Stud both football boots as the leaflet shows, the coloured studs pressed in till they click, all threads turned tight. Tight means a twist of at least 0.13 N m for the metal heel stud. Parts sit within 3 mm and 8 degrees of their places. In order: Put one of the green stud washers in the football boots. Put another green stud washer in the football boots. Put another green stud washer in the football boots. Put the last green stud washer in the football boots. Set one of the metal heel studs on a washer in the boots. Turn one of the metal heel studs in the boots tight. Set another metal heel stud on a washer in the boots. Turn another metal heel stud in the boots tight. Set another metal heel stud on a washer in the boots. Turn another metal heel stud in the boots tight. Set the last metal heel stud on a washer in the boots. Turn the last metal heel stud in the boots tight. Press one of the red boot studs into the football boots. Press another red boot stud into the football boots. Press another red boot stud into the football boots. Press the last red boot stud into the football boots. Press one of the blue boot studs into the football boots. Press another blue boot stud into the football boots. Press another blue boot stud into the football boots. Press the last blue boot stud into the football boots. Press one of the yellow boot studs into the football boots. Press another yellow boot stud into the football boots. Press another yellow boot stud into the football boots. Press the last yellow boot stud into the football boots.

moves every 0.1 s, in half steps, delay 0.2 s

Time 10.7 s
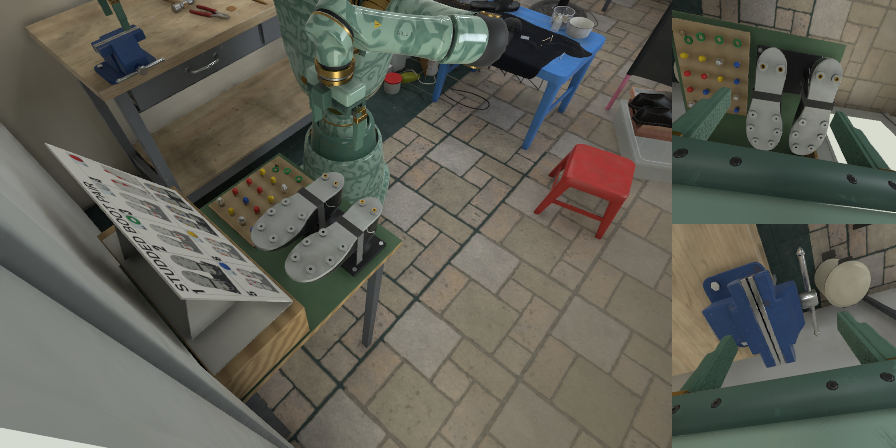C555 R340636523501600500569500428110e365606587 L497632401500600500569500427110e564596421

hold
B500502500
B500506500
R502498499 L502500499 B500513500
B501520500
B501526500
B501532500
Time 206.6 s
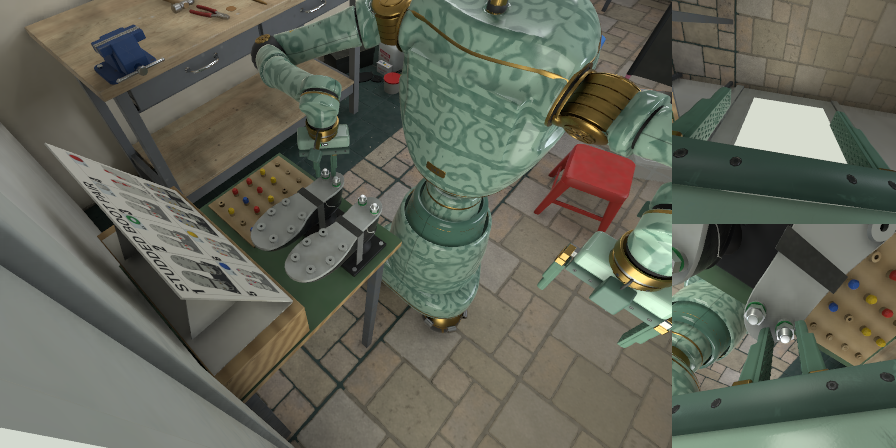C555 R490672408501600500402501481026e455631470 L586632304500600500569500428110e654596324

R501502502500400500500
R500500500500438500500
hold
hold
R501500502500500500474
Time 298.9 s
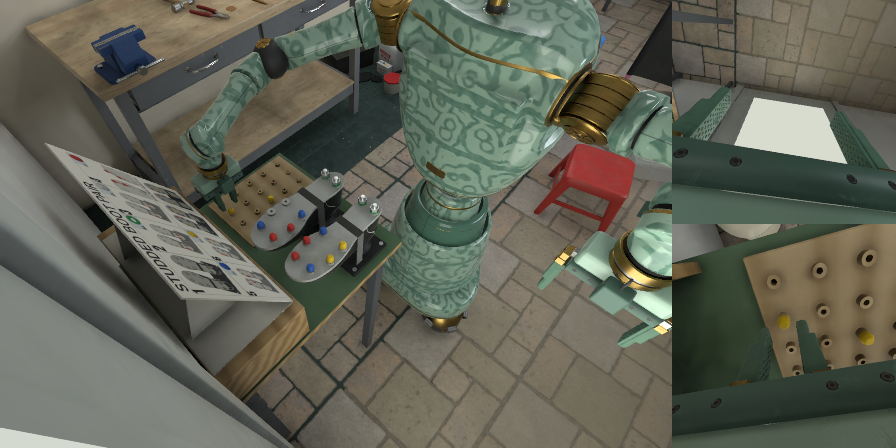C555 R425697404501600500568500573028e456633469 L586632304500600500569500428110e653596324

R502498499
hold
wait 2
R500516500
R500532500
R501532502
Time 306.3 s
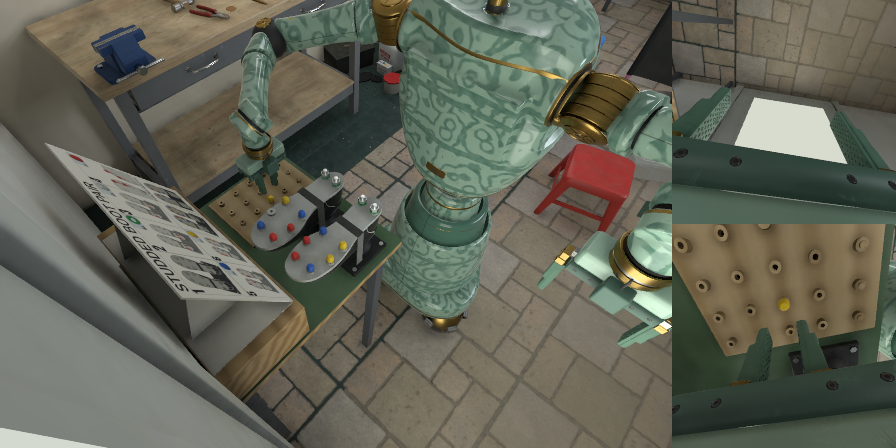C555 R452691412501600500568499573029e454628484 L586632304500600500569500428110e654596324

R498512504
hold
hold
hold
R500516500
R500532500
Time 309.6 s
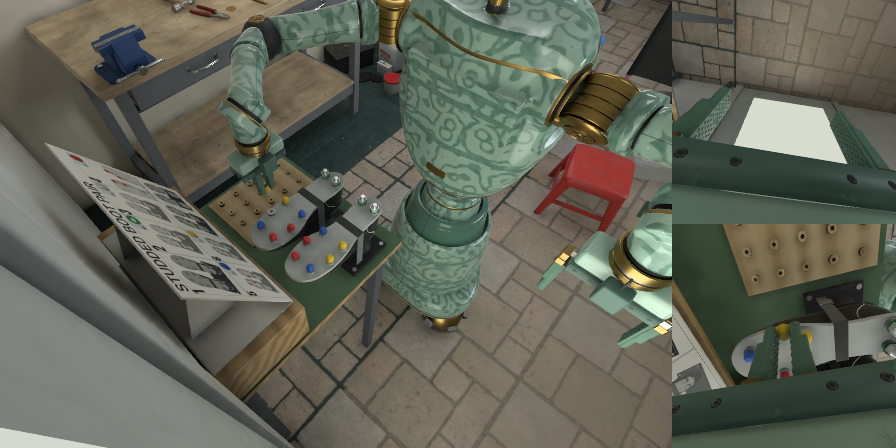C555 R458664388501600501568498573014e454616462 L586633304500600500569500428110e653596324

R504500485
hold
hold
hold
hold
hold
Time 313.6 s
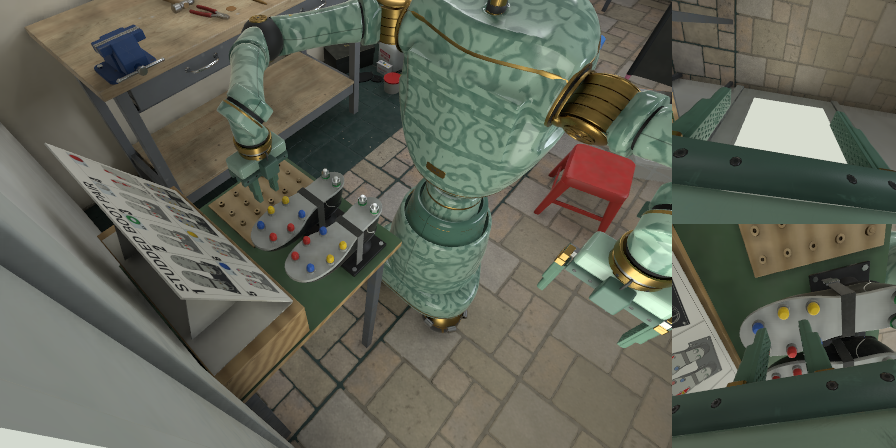C555 R460656382500600500568500573048e456612454 L586633304500600500569500428110e653596324

R495480605
R496486607
R495488605
R497488597
R497490584
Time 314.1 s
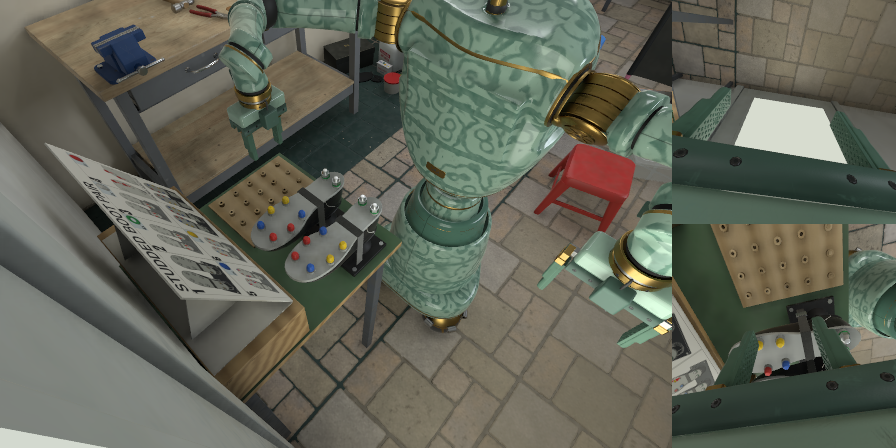C555 R458648408500600499568501573060e453606477 L586633304500600500569500428110e653596324

R498494558
R499496536
R500498517
hold
hold
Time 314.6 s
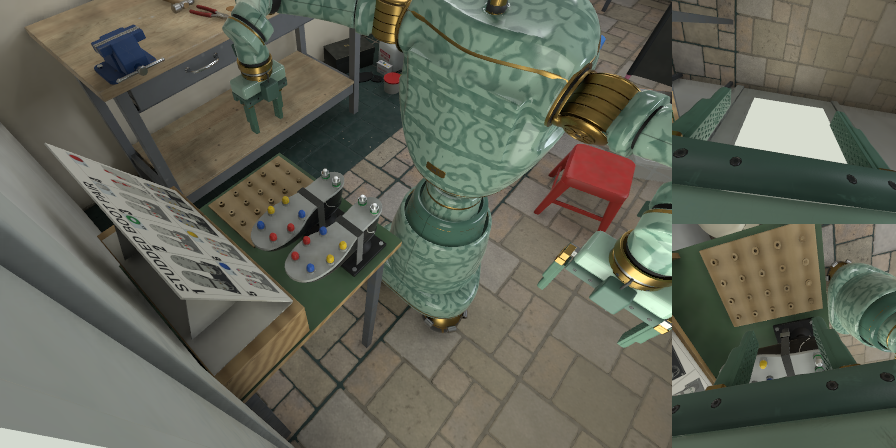C555 R457646424500600500568500573060e455606496 L586632304500600500569500428110e654596324

hold
hold
hold
hold
hold
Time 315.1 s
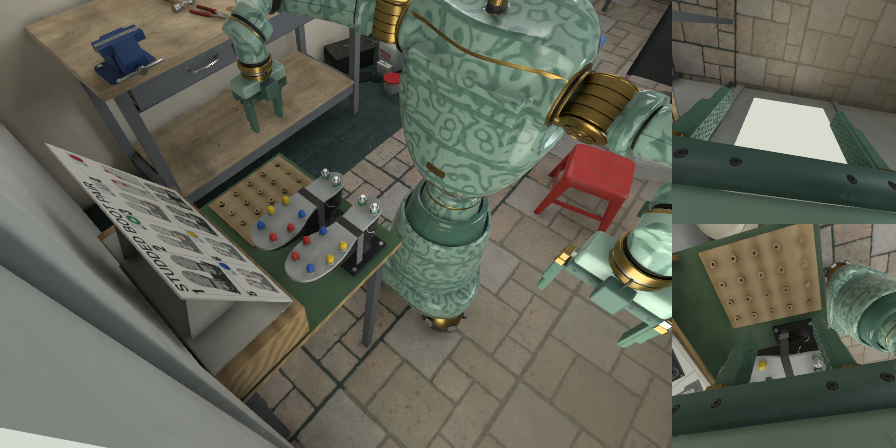C555 R457646425500600500568500573060e455606496 L586632304500600500569500428110e653596324

hold
hold
hold
hold
hold
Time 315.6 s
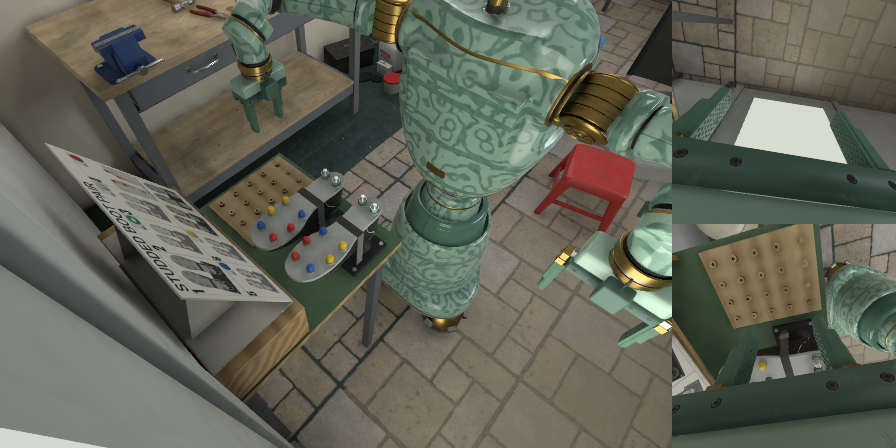C555 R457646425500600500568500573060e455606496 L586632304500600500569500428110e653596324

done
